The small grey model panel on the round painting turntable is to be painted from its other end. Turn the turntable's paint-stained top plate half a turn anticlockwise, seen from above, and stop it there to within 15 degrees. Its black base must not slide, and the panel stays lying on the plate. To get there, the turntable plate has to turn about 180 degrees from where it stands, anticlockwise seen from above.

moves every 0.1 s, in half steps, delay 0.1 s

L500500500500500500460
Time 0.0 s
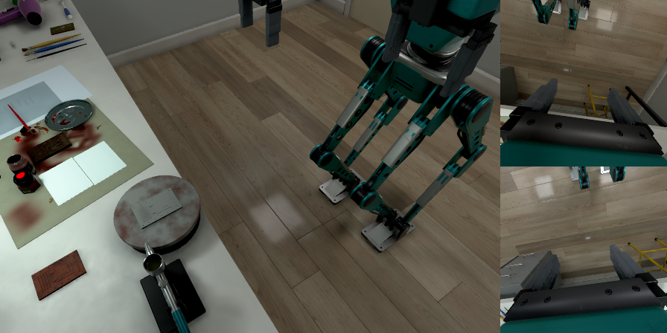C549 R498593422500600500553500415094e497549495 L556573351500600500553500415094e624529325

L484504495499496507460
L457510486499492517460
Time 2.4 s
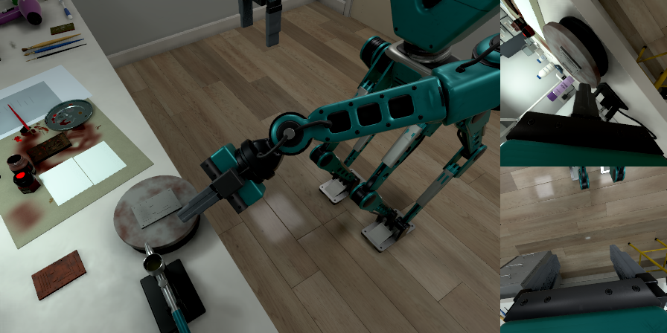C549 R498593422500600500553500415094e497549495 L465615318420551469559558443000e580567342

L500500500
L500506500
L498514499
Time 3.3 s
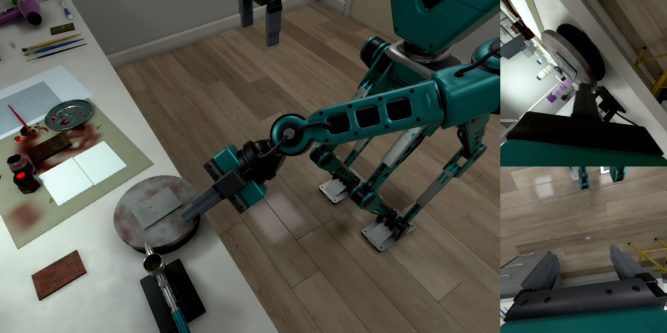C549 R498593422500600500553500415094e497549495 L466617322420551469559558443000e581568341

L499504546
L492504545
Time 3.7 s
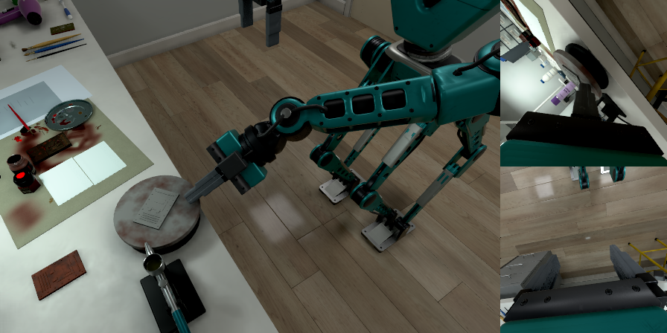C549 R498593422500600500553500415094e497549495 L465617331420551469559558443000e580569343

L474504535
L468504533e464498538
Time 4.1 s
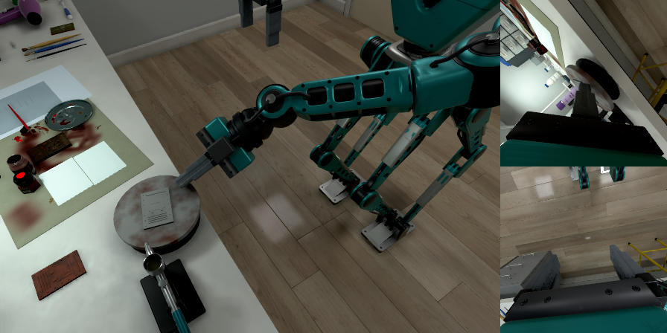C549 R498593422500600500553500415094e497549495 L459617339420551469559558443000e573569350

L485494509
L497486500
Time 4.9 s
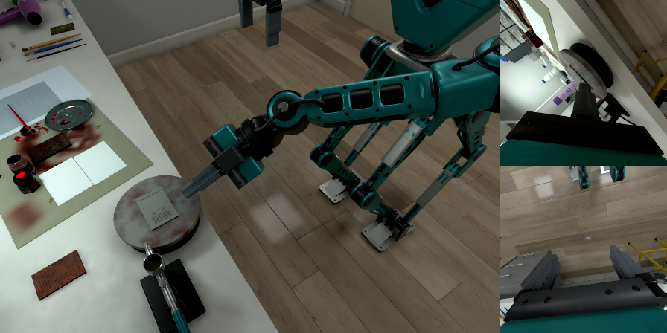C549 R498593422500600500553500415094e497549495 L466615326420551469559558443000e581567341

L493512458
L499514489
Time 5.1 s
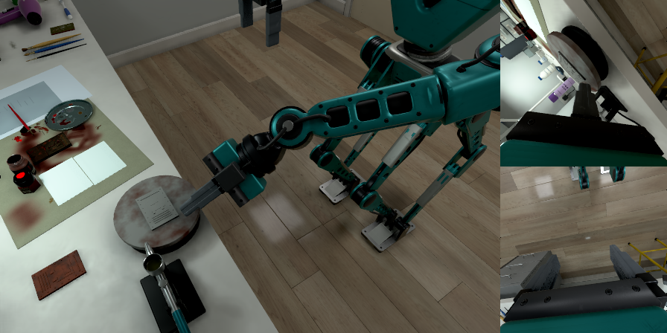C549 R498593422500600500553500415094e497549495 L465616319420551469559558443000e579567343

L504512511
L508504525
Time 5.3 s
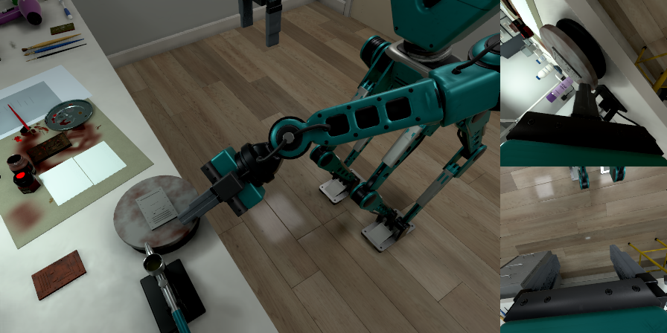C549 R498593422500600500553500415094e497549495 L465617318420551469559558443000e580568343

L508504538
L504504542
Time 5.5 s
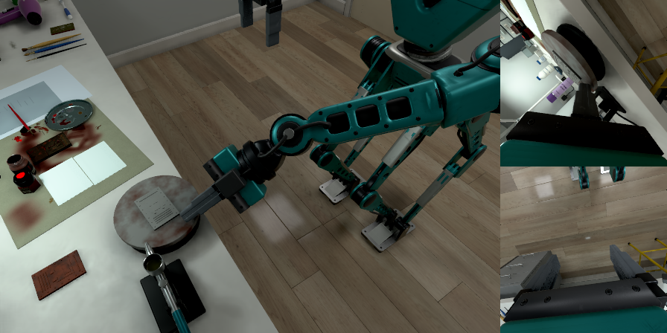C549 R498593422500600500553500415094e497549495 L466617322420551469559558443000e581568341

L498504544
L492504545
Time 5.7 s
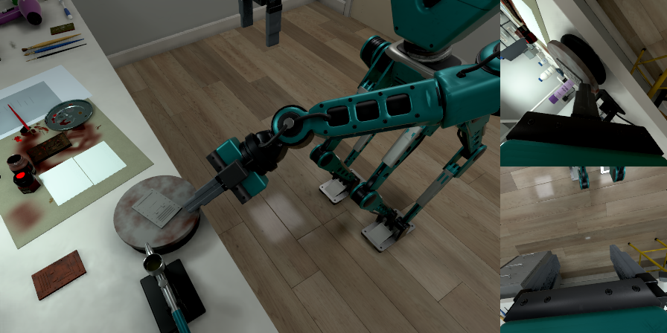C549 R498593422500600500553500415094e497549495 L467617326420551469559558443000e581569341

L485504544e481498518
L479504542
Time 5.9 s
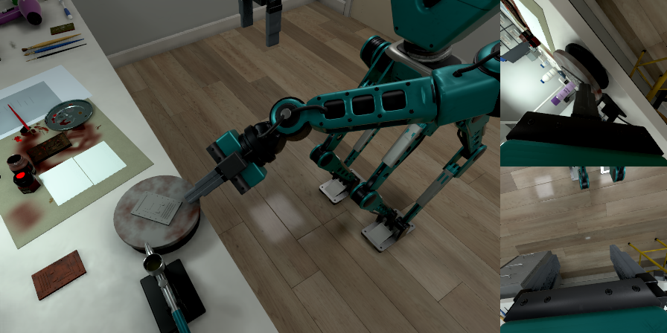C549 R498593422500600500553500415094e497549495 L465617331420551469559558443000e579569343

L474504535
L469504532
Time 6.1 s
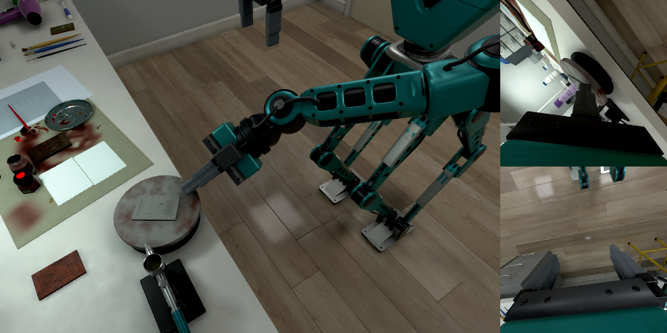C549 R498593422500600500553500415094e497549495 L463617335420551469559558443000e577569346

L470504524
L475504518
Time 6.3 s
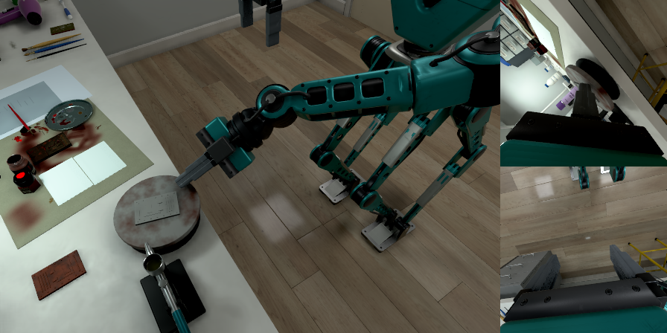C549 R498593422500600500553500415094e497549495 L459617339420551469559558443000e573570350

L487504510
hold
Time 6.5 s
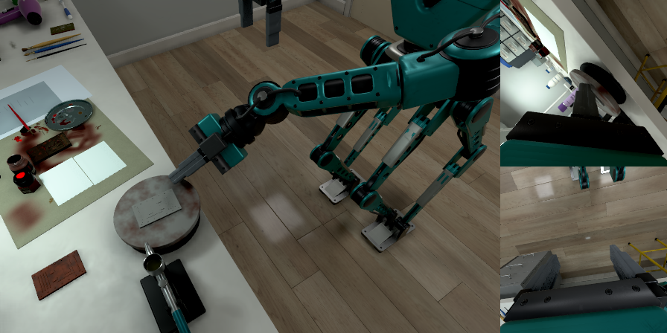C549 R498593422500600500553500415094e497549495 L457617340420551469559558443000e572570353

hold
L499486502
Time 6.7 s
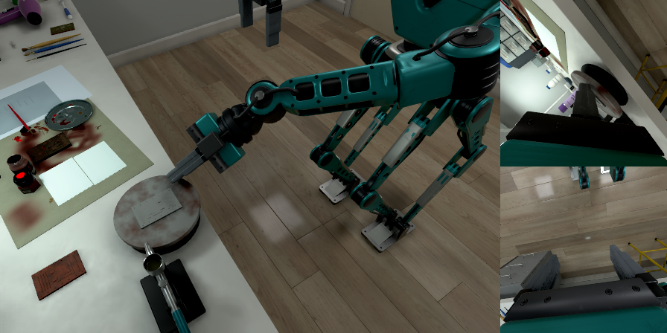C549 R498593422500600500553500415094e497549495 L457617340420551469559558443000e572570353

L502466504500500500540
L513442506500500500540
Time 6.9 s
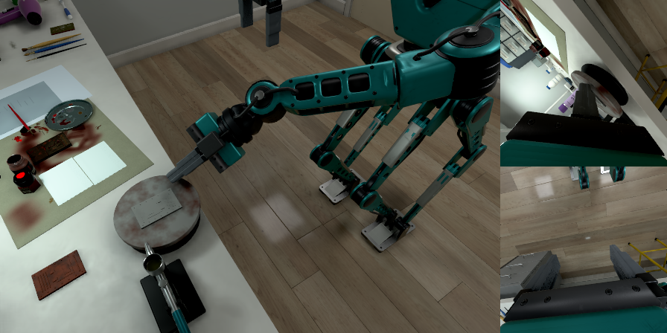C549 R498593422500600500553500415094e497549495 L457615340420551469559558443000e572568351

L526432509500500500540e526454459
L543430514500500500540
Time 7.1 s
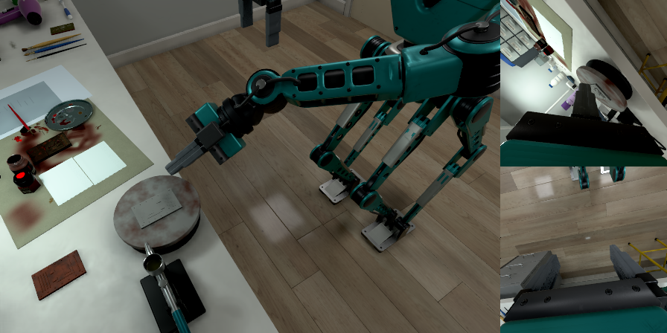C549 R498593422500600500553500415094e497549495 L459608341420551469559558443005e575564347

L558434521501500498540
L569442525500500500540
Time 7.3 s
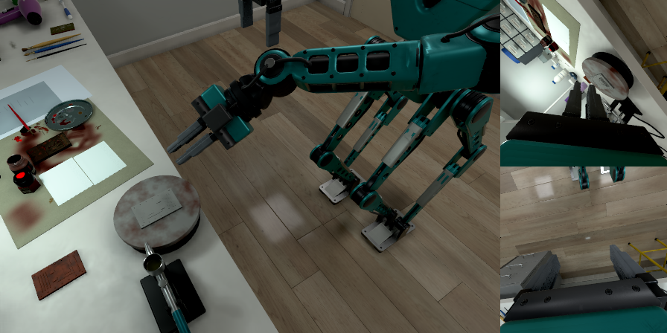C549 R498593422500600500553500415094e497549495 L464601343420551469559558443023e580559341

L576454530500500500540e549470455
L574470529500500500540e549474462
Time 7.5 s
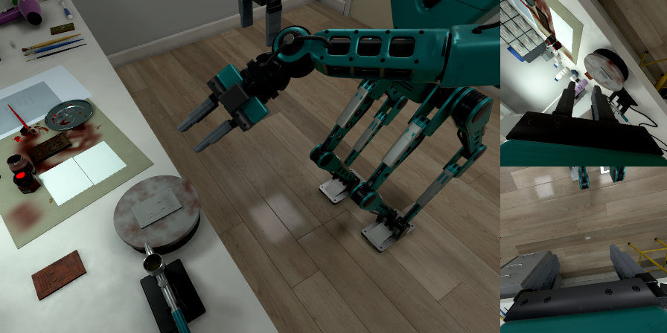C549 R498593422500600500553500415094e497549495 L472595346420551469559558443041e586556336

L568480524500500500540
L552490519501500498540
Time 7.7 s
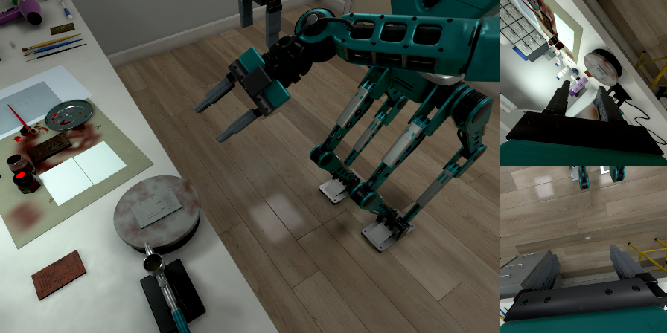C549 R498593422500600500553500415094e497549495 L480592349420551469559558443059e591554333

L536492513
L519496508
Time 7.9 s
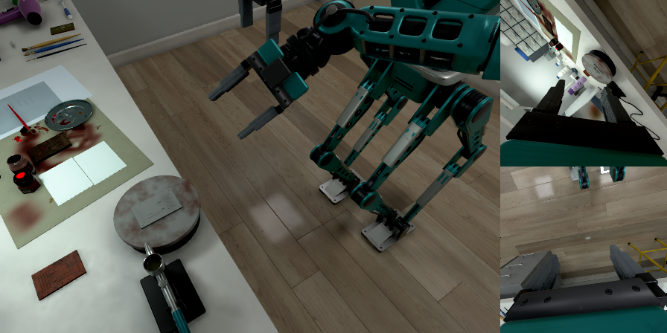C549 R498593422500600500553500415094e497549495 L485591351420551469559558443077e593554331

L506500502
hold
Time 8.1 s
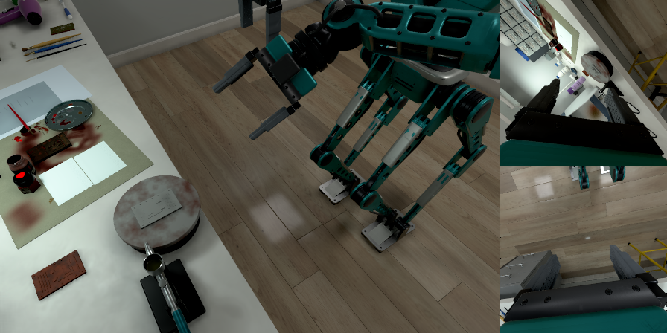C549 R498593422500600500553500415094e497549495 L487590352420552469559558443094e593554331

hold
hold
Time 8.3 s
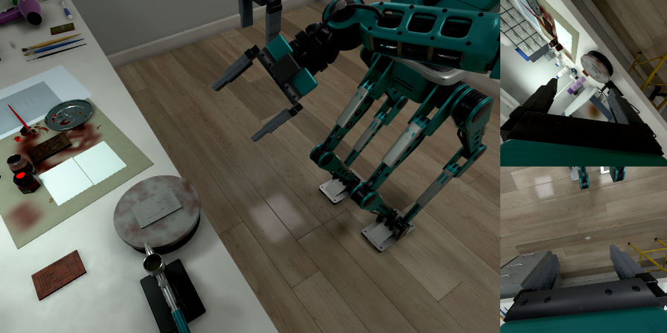C549 R498593422500600500553500415094e497549495 L487590352420552469559558443094e593554331

hold
hold
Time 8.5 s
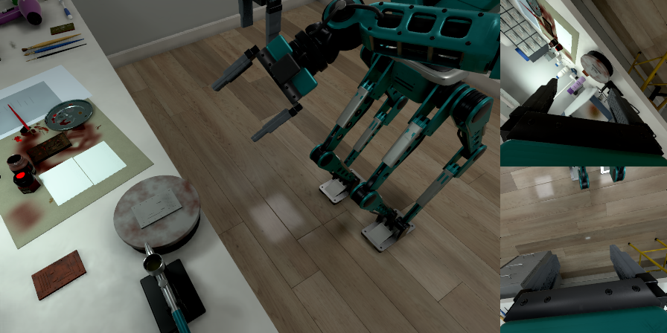C549 R498593422500600500553500415094e497549495 L487590352420552469559558443094e593554331

hold
hold
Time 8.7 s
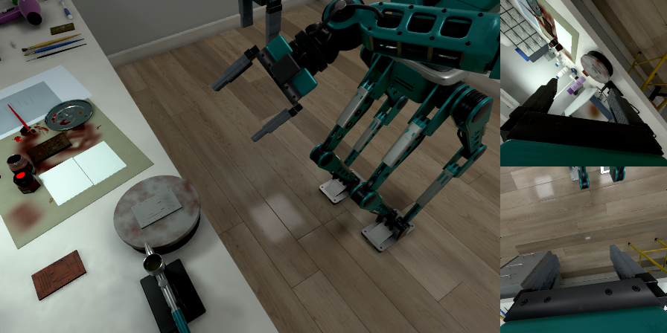C549 R498593422500600500553500415094e497549495 L487590352420552469559558443094e593554331

hold
hold
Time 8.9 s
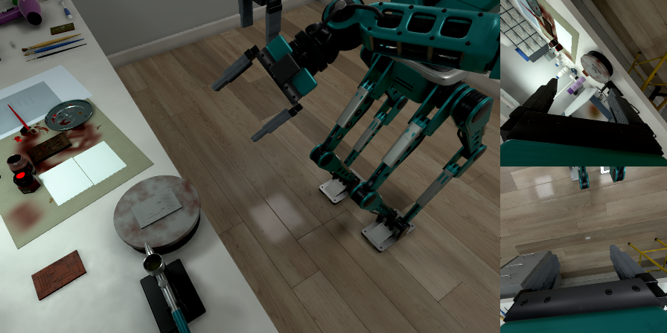C549 R498593422500600500553500415094e497549495 L487590352420552469559558443094e593554331

done
